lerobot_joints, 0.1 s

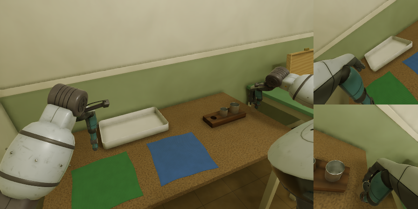R joints 107 70 -59 89 -120 72 -142, 834 -579 83, 0 0 -100, 94 -34 0, 28, tips 21 30 153, 30 79 155, 6 76 154. L joints 102 61 -33 111 66 -97 34, 736 381 233, 0 0 -100, -100 0 0, 119, tips 22 14 152, 30 -130 154, 6 -130 154. Torso joints 262. Base. Camera 104 299 671, 84 -26 -48, -34 -94 -8
{"right_j1.pos": 107.0, "right_j2.pos": 69.7, "right_j3.pos": -59.1, "right_j4.pos": 89.1, "right_j5.pos": -119.6, "right_j6.pos": 72.1, "right_j7.pos": -141.9, "right_grip.pos": 23, "right_thumb_x.pos": 20.8, "right_thumb_y.pos": 29.8, "right_thumb_z.pos": 153.1, "right_index_x.pos": 30.2, "right_index_y.pos": 79.2, "right_index_z.pos": 154.8, "right_middle_x.pos": 5.6, "right_middle_y.pos": 76.3, "right_middle_z.pos": 154.1, "left_j1.pos": 102.0, "left_j2.pos": 61.2, "left_j3.pos": -32.7, "left_j4.pos": 110.7, "left_j5.pos": 65.8, "left_j6.pos": -97.4, "left_j7.pos": 34.0, "left_grip.pos": 100, "left_thumb_x.pos": 21.5, "left_thumb_y.pos": 13.7, "left_thumb_z.pos": 151.9, "left_index_x.pos": 29.9, "left_index_y.pos": -129.7, "left_index_z.pos": 153.6, "left_middle_x.pos": 5.8, "left_middle_y.pos": -130.2, "left_middle_z.pos": 154.5, "t1.pos": 261.8, "forward.pos": 0.0, "left.pos": 0.0, "turn_left.pos": 0.0}

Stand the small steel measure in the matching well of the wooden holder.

{"right_j1.pos": 110.1, "right_j2.pos": 67.9, "right_j3.pos": -57.8, "right_j4.pos": 89.8, "right_j5.pos": -119.2, "right_j6.pos": 76.7, "right_j7.pos": -142.4, "right_grip.pos": 11, "right_thumb_x.pos": 22.1, "right_thumb_y.pos": 42.4, "right_thumb_z.pos": 150.5, "right_index_x.pos": 29.7, "right_index_y.pos": 69.0, "right_index_z.pos": 152.0, "right_middle_x.pos": 5.9, "right_middle_y.pos": 73.0, "right_middle_z.pos": 152.2, "left_j1.pos": 101.9, "left_j2.pos": 61.2, "left_j3.pos": -32.7, "left_j4.pos": 110.7, "left_j5.pos": 65.8, "left_j6.pos": -97.4, "left_j7.pos": 33.9, "left_grip.pos": 100, "left_thumb_x.pos": 21.5, "left_thumb_y.pos": 13.7, "left_thumb_z.pos": 151.9, "left_index_x.pos": 29.9, "left_index_y.pos": -129.7, "left_index_z.pos": 153.6, "left_middle_x.pos": 5.8, "left_middle_y.pos": -130.2, "left_middle_z.pos": 154.5, "t1.pos": 261.8, "forward.pos": 0.0, "left.pos": 0.0, "turn_left.pos": 0.0}
